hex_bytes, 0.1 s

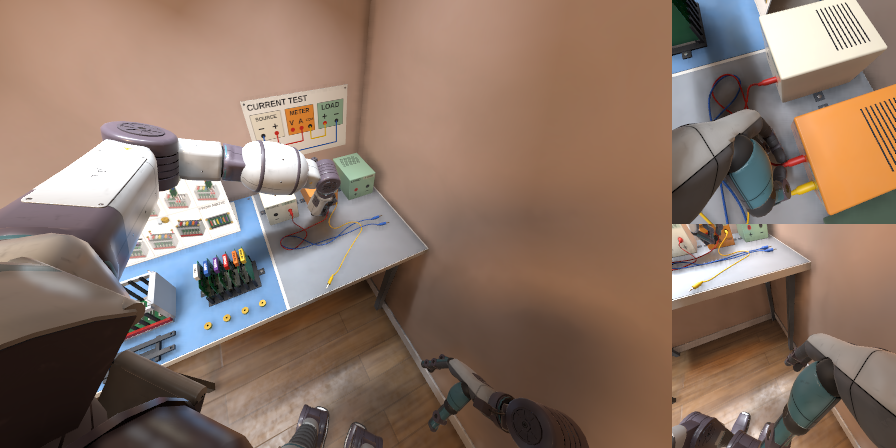R 255 745 52, -54 82 -19, 25 37 90, 119, tips 21 -14 152, 30 130 154, 6 130 154. L -29 675 681, 43 72 54, 68 -65 34, 0, tips 21 -45 132, 28 -71 136, 9 -56 78. Base. Head 19 49. Camera 723, 0 76 65, 100 0 0

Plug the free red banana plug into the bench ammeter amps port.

800800800800800800000800800800800800800800800800800800800800800800F888048258037FA7D6800800807828800800800800800
